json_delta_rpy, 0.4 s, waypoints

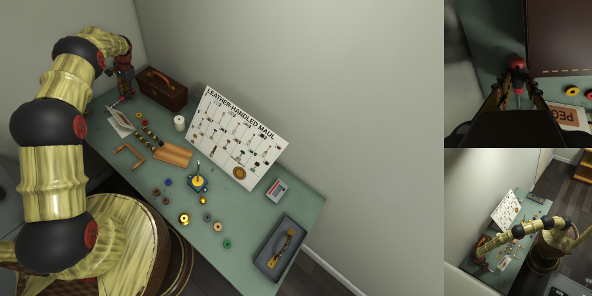R 742 295 28, -12 16 -98, -43 -90 -9, 31. Base. Camera 54 -276 886, 50 0 -87, 20 -97 12

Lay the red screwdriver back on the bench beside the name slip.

{"arm": {"position": {"x": -0.6, "y": -0.2, "z": -0.2}, "grip": 0.40}}
